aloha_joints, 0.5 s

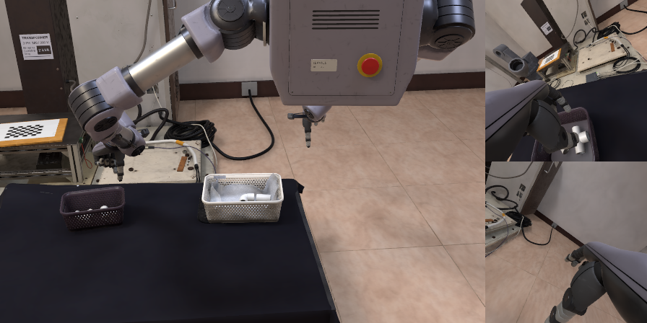R joints 46 -17 21 130 22 -134, 691 23 428, 27 0 -96, 96 0 27, 96, tips 15 -12 123, 26 105 124, 5 106 125, -16 106 122, -40 102 103. L joints -38 58 95 9 -35 77, 317 614 452, 0 1 -100, -79 -61 -1, 24, tips 15 -19 124, 23 -73 126, 5 -43 74, -11 -40 66, -27 -38 59. Torso joints 142. Base. Camera -1149 119 1210, 90 7 -44, 7 -100 -2
[-0.661, 1.012, 1.654, 0.151, -0.608, 1.346, 0.25, 0.015, -0.019, 0.124, 0.023, -0.073, 0.126, 0.005, -0.043, 0.074, -0.011, -0.040, 0.066, -0.027, -0.038, 0.059, 0.810, -0.292, 0.371, 2.272, 0.380, -2.340, 1.00, 0.015, -0.012, 0.123, 0.026, 0.105, 0.124, 0.005, 0.106, 0.125, -0.016, 0.106, 0.122, -0.040, 0.102, 0.103, 0.142, 0.000, 0.000, 0.000]

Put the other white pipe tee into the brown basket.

[-0.654, 0.985, 1.915, 0.108, -0.870, 1.376, 0.25, 0.015, -0.019, 0.124, 0.023, -0.073, 0.126, 0.005, -0.043, 0.074, -0.011, -0.040, 0.065, -0.027, -0.038, 0.059, 0.817, -0.294, 0.358, 2.256, 0.378, -2.321, 1.00, 0.015, -0.012, 0.123, 0.026, 0.105, 0.124, 0.005, 0.106, 0.125, -0.016, 0.106, 0.122, -0.040, 0.102, 0.103, 0.142, 0.000, 0.000, 0.000]
